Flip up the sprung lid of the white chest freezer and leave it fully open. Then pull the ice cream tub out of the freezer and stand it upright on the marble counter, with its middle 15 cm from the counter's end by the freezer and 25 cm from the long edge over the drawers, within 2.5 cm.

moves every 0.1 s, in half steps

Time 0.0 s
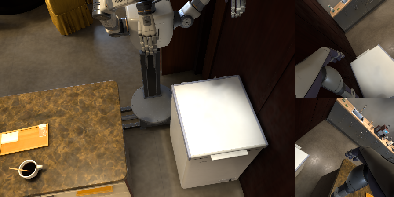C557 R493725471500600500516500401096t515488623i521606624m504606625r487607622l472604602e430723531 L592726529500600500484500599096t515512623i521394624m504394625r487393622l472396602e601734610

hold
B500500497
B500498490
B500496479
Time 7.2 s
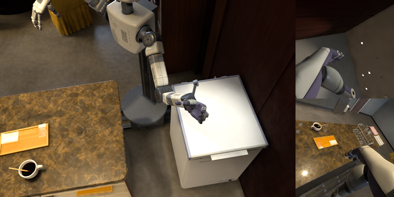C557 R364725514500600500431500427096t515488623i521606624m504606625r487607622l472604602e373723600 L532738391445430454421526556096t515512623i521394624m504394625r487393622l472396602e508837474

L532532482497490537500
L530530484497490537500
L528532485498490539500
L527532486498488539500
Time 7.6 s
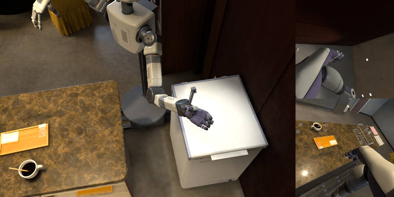C557 R364725514500600500431500427096t515488623i521606624m504606625r487607622l472604602e373723600 L541745387473416453413501549096t515512623i521394624m504394625r487393622l472396602e496838472

L525532488497488537500
L524532489499488537500
L524532491498488539500
L522532491498490539500
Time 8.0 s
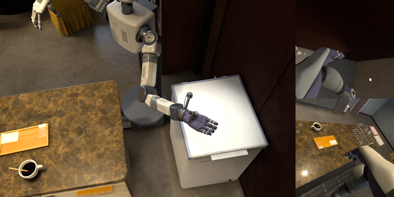C557 R364725514500600500431500427096t515488623i521606624m504606625r487607622l472604602e373723600 L547752385501412453412477541096t515512623i521394624m504394625r487393622l472396602e483833471

L521532492499490537500
L519532493499488537500
L518528495498488535500
L512518498498492522500
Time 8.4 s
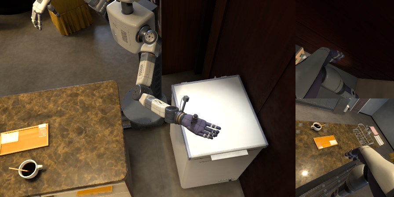C557 R364725514500600500431500427096t515488623i521606624m504606625r487607622l472604602e373723600 L551757384524414455417458535096t515512623i521394624m504394625r487393622l472396602e475828469

L506506500499498509500
L502502499
hold
L500502500501500502500
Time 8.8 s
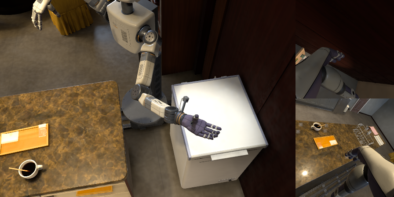C557 R364725514500600500431500427096t515488623i521606624m504606625r487607622l472604602e373723600 L552758384528415455418454535096t515512623i521394624m504394625r487393622l472396602e475827469

L506512500499494515500
L512524498499490530500
L515530499499488537500
L517532500499488537500
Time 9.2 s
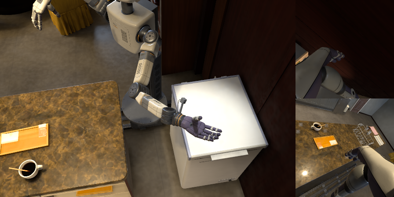C557 R364725514500600500431500427096t515488623i521606624m504606625r487607622l472604602e373723600 L556764384548423458427438530096t515512623i521394624m504394625r487393622l472396602e471822468

L515532501499488537500
L515532501498488539500
L514532503498488539500
L512532504499488537500
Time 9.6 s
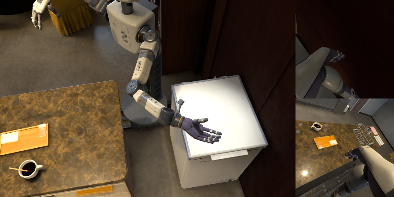C557 R364725514500600500431500427096t515488623i521606624m504606625r487607622l472604602e373723600 L559770384569437464442423525096t515512623i521394624m504394625r487393622l472396602e469813467

L510532505499488537500
L513532506500488539500
L514530508500488539500
L512530508499488537500
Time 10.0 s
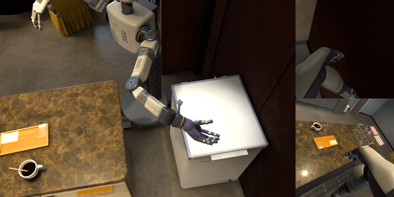C557 R364725514500600500431500427096t515488623i521606624m504606625r487607622l472604602e373723600 L563779386588461472466408521096t515512623i521394624m504394625r487393622l472396602e469804465

L510530509499488537500
L510530509500488539500
L508530510500488539500
L509530512500488539500
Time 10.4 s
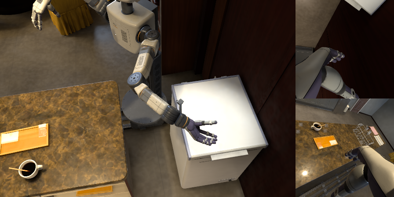C557 R364725514500600500431500427096t515488623i521606624m504606625r487607622l472604602e373723600 L565785388596483479487403520096t515512623i521394624m504394625r487393622l472396602e473794464

L507530512499488537500
L507528512499488537500
L507528512500486539500
L508528514500486539500
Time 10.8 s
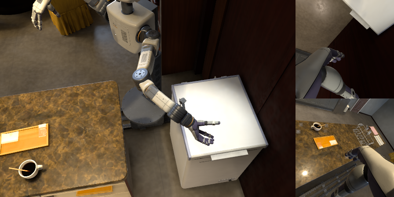C557 R364725514500600500431500427096t515488623i521606624m504606625r487607622l472604602e373723600 L566794392599514490515403520096t515512623i521394624m504394625r487393622l472396602e480785463

L508528514498488535500
L505526513499490532500
L504518511501492525500
L503512507500494517500
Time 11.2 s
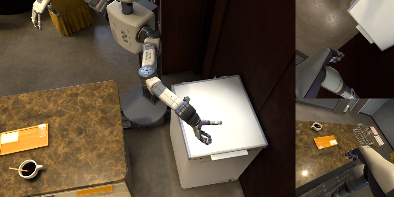C557 R364725514500600500431500427096t515488623i521606624m504606625r487607622l472604602e373723600 L567799394595532496533408522096t515512623i521394624m504394625r487393622l472396602e487779463

hold
hold
hold
R500502500 L500502500
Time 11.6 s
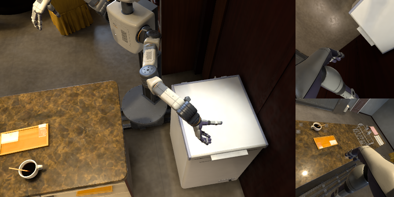C557 R364725514500600500431500427096t515488623i521606624m504606625r487607622l472604602e373723600 L567800395593536497535409523096t515512623i521394624m504394625r487393622l472396602e489778463

R500510500e500510500 L500510500e500508500
R500520500e500522500 L500520500e501518502
R500532500e502534499 L500530500e503530501
R499542498e500542500 L499540498e500540500
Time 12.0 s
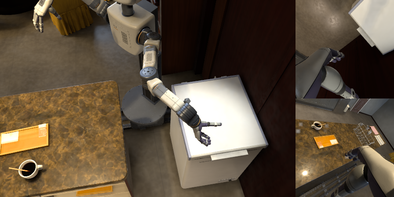C557 R364730514500600500431500427096t515488623i521606624m504606625r487607622l472604602e373727600 L567805395593536497535409523096t515512623i521394624m504394625r487393622l472396602e489782463

R499550498e497544503 L499550498e497548499
R500554500e491544505 L500556500e496550500
R500548500e495544504 L500550500e497546499
R500542500e500542500 L500542500e500542500
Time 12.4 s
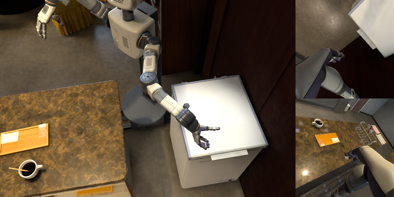C557 R364740514500600500431500427096t515488623i521606624m504606625r487607622l472604602e372737601 L567815395593536497535409523096t515512623i521394624m504394625r487393622l472396602e488792463

R500542500e500542500 L500540500e500542500
R500540500e502542499 L500540500e500540500
R500542500e500542500 L500542500e500542500
R500540500e502542499 L500540500e500540500
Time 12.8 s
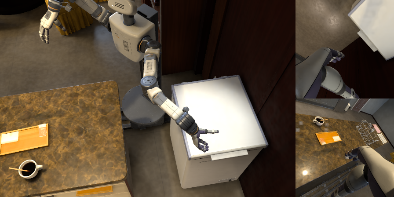C557 R364750514500600500431500427096t515488623i521606624m504606625r487607622l472604602e372746601 L567825395593536497535409523096t515512623i521394624m504394625r487393622l472396602e488801463

R500540500e500542500 L500540500e500542500
R500542500e500542500 L500542500e500542500
R500544500e498542501 L500544500e500544500
R500542500e500542500 L500542500e500542500
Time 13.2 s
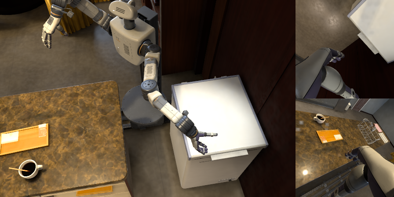C557 R364759514500600500431500427096t515488623i521606624m504606625r487607622l472604602e372754601 L567834395593536497535409523096t515512623i521394624m504394625r487393622l472396602e488810463

R500540500e502542499 L500540500e500540500
R500542500e502542499 L500542500e500542500
R500542500e500542500 L500542500e500542500
R500540500e500542500 L500540500e500540500
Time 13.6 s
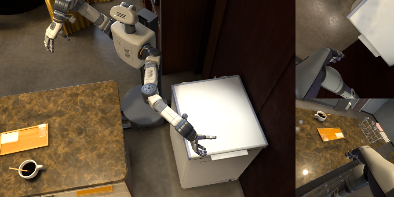C557 R364768514500600500431500427096t515488623i521606624m504606625r487607622l472604602e372763601 L567842395593536497535409523096t515512623i521394624m504394625r487393622l472396602e488819463

R500540500e502542499 L500540500e502540499
R500540500e502542499 L500540500e502542499
R500536500e503542497 L500536500e503540501
R500526500e508538493 L500528500e504532500
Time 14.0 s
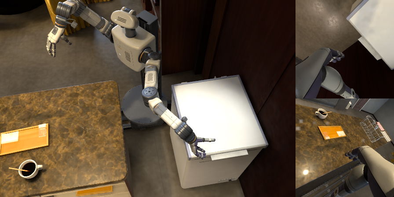C557 R364775514500600500431500427096t515488623i521606624m504606625r487607622l472604602e373772601 L567850395593536497535409523096t515512623i521394624m504394625r487393622l472396602e488828463

R500516500e507524495 L500516500e503518501
Le502506499
hold
hold
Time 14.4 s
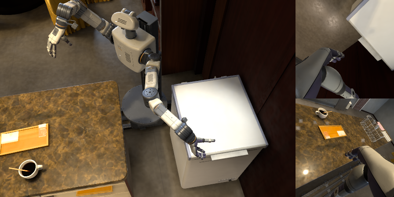C557 R364776514500600500431500427096t515488623i521606624m504606625r487607622l472604602e373775600 L567851395593536497535409523096t515512623i521394624m504394625r487393622l472396602e489830463

hold
hold
R500502500 L500502500
R500508500e500510500 L501508502e500508500
